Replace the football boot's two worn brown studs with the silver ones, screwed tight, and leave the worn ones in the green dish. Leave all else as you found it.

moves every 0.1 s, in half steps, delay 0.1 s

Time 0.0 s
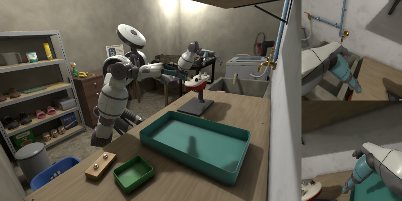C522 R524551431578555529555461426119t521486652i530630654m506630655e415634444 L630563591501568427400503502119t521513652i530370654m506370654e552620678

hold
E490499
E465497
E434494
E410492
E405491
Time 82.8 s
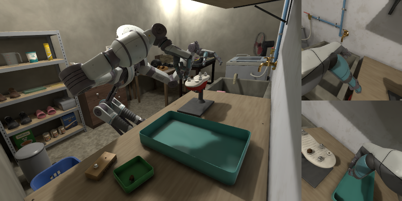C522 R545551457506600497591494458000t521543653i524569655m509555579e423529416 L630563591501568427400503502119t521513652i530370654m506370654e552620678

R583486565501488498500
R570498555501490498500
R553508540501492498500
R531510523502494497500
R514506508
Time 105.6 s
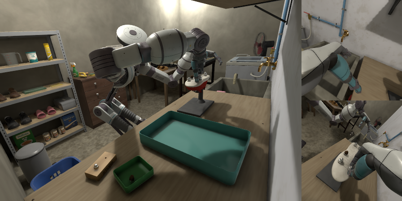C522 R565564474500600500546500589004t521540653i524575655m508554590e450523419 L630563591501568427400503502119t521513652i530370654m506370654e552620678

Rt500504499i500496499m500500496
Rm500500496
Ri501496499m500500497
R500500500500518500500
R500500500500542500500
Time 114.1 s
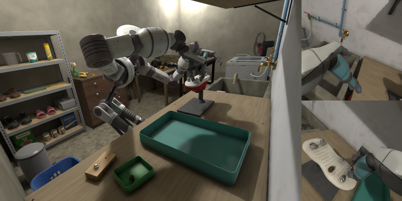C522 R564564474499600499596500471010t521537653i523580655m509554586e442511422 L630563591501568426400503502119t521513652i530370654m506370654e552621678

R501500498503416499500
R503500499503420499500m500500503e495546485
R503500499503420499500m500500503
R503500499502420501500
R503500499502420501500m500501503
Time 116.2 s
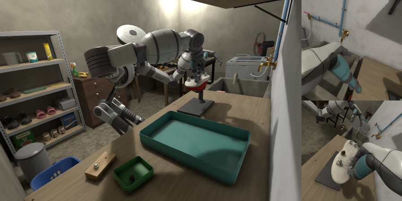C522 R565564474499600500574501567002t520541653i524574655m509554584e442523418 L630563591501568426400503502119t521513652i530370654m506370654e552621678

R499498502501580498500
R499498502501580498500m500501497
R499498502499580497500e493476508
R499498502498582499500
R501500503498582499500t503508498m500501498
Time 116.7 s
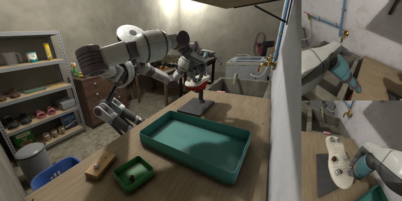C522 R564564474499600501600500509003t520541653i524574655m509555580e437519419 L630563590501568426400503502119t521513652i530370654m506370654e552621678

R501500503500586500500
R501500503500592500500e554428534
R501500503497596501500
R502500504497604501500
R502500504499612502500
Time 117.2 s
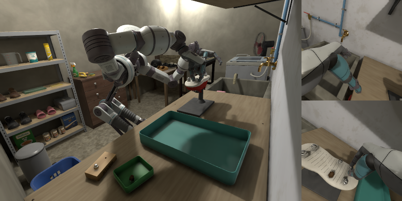C522 R564564474500600502571501430003t520541653i524574654m509556578e451498429 L630563590501568427400503502119t521513652i530370654m506370654e552621678

R502502504499616502500e611416579
R502502504498616503500
R502502504498616503500
R502502504498608503500t503506499i501496499e592468565
R502502501498574503500t501502500i500499500
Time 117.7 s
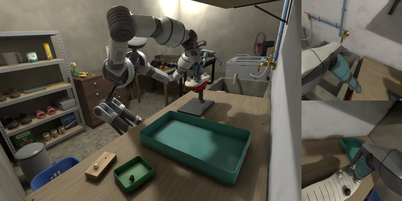C522 R564564474502600501477501403003t520542653i524574655m509556578e475483447 L630563591501568427400503502119t521513652i530370654m506370654e552620678

Rt500499500i500500499
R500502500501486503500i500500499
R500502500501452503500t501499500i500501500
R501500498500420500500t501499500
R499498497498398499500t500496500i499503500e416536437
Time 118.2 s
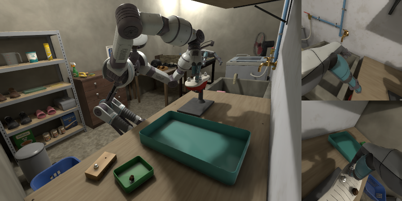C522 R564564474500600500470500404005t520540653i524576654m509556578e476483447 L630563591501568427400503502119t521513652i530370654m506370654e552620678

R497498498498386499500t500496500
R497498498500384500500
R501498498501388498500i500501500m500499505e398590422
R501498498501392498500t501500500m500499507
R501502498501400498500
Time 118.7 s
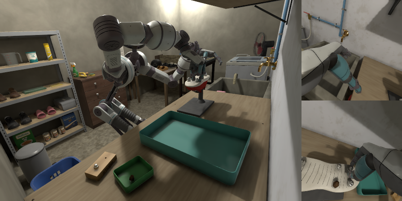C522 R564564474499600500561500421011t520536653i523579654m509555579e453497430 L630563591501568426400503502119t521513652i530370654m506370654e552621678

R501500498502404497500t501500500i500501500
R501498498504408498500m500498505
R500498496503414499500m500498505
R501500498503416499500m500499505e479554481
R503500499503418499500
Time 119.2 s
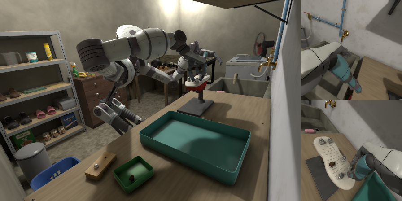C522 R564564474499600499600501493010t521536653i523580654m509553588e438516420 L630563591501568426400503502119t521513652i530370654m506370654e552621678

R503500499503420499500m499501502
R503500499503420499500m499501502
R503502499502420501500e536514498
R502500501502418501500
R502500501502420501500t501501500m500501501
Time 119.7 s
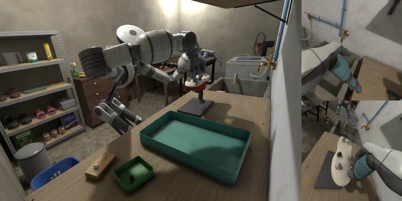C522 R564564474500600499575500567010t521537653i523580654m508554592e443523418 L630563591501568427400503502119t521513652i530370654m506370654e552621678

R502500501502442501500t500505500i500497500
R502500501501468503500
R499500502501488503500t500504500i500497500
Rt500504500i500497500
Rt500499500i500497501
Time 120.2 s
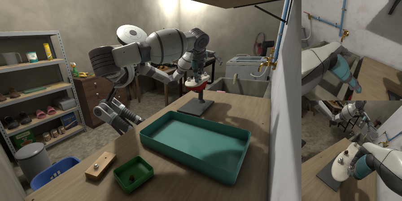C522 R565564474500600500546500589005t521540653i524577654m508555593e450522419 L630563591501568427400503502119t521513652i530370654m506370654e552621678

Ri500497501
Rt501503499i500499499
Rt501508498i501496498m500500497
R500500500500504500500t501510497i501494497m500499496
R500500500500522500500t501509498
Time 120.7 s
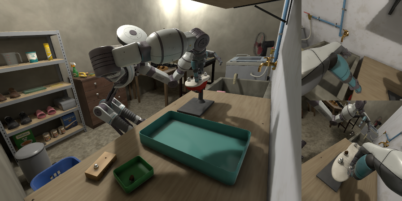C522 R565564474500600500546500589004t521541653i524575655m508555592e450522419 L630563591501568427400503502119t521513652i530370654m506370654e552621678

R500498500500546500500m500500496
R498498499500566500500m500500496
R498498499501576498500m500500496e450506494
R500498500501580498500m500500496
R500498500499580497500
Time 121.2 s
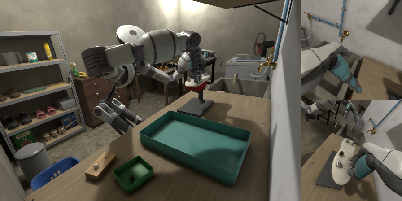C522 R564564474499600500579501561002t520542653i524575654m508554586e441522418 L630563591501568426400503502119t521513652i530370654m506370654e552621678

R499498502499580497500m500500496
R499498502499580497500e492472509
R500498500500580500500t502508498m500500496
R502498501500582500500
R501500503498586499500m500501498e538438527
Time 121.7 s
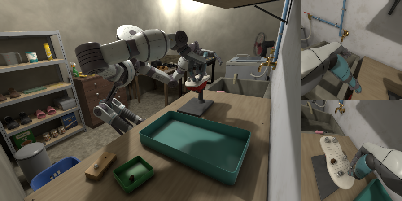C522 R564564474500600501600501494002t520542653i524575654m509554581e437516420 L630563591501568427400503502119t521513652i530370654m506370654e552621678

R501500503497590501500
R502500501499596502500
R501500503499604502500e589404561
R501500503497612501500
R502502504498616503500
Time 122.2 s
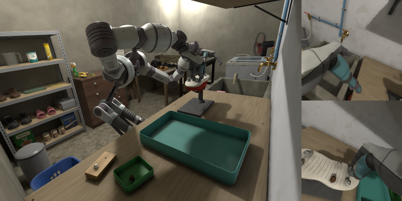C522 R564564474501600502563501423003t520542653i524575654m509555579e451498429 L630563591501568427400503502119t521513652i530370654m506370654e552620678

R502502504498616503500
R502502501498616503500e604452575
R502502501498608503500t502505498i500496499
R502502501500572504500t501502500i500499500
R502502501500530504500t500499500i500501500
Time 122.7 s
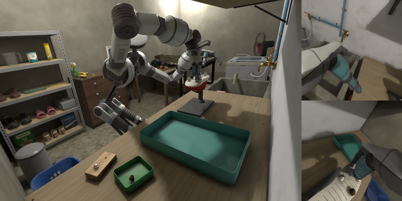C522 R564564474502600500469501405002t520542653i524575654m509555579e475482448 L630563591501568427400503502119t521513652i530370654m506370654e552620678

R498502499501486503500
R498502499499452502500t501499500i500501500
R498500499499420502500t501499500i500501500e443524455
R498498499500396500500t500498500i499502500
R499498497500386500500i500502500
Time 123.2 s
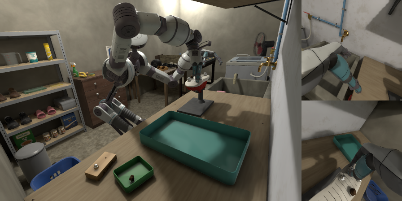C522 R564564474500600500486500401005t520541653i524577654m509555579e473483446 L630563591501568426400503502119t521513652i530370654m506370654e552621678

R499498497498384499500
R498500499499388497500i500500499e398588422
R498500499501392498500i500498500
R499500497501398498500t501498500i500499500m500499506
R501498498501404498500i500501501m500497506
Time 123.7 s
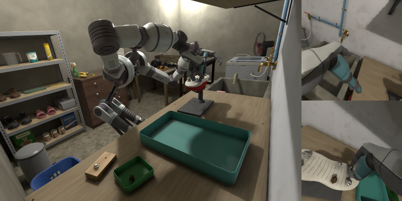C522 R564564474499600499581500441008t520539653i524578654m509555579e445505425 L630563591501568426400503502119t521513652i530370654m506370654e552621678

R501498498501410498500t501498500m500501507e448582462
R501500498503414499500m500500504
R502502497503418499500
R504500498503420499500m500500503
R503500499502420501500m500500503
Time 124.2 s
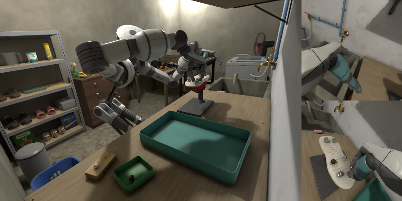C522 R564564474500600499600500507010t521537653i524579655m509554587e437518419 L630563591501568426400503502119t521513652i530370654m506370654e552621678

R502500501502420501500e522522494
R502500501502420501500m500500503
R502502501502416501500m500500503
R502500501502418501500t500501500
R502500501502440501500t500505500i500496500
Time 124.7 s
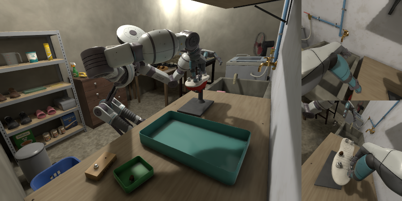C522 R564564474500600499565500576010t521537653i524579655m509554592e446522419 L630563591501568427400503502119t521513652i530370654m506370654e552621678

R502500501502466501500
R499500502502486501500t500504500i500496500
Rt500501500i500499500
Rt501504499i501497499m500500499
Rt501503499m500500497
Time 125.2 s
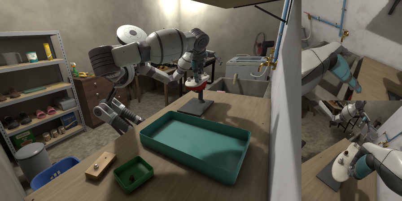C522 R565564474500600501546500589004t521540653i524575655m509554592e450521419 L630563591501568427400503502119t521513652i530370654m506370654e552621678

Rt501504499i500496499m500500496
Rt501504499m500500496
R500498500500502500500t501505499m500500496
R500498500500520500500
R500500500500544500500m500500497
R498498499500564500500e453506493
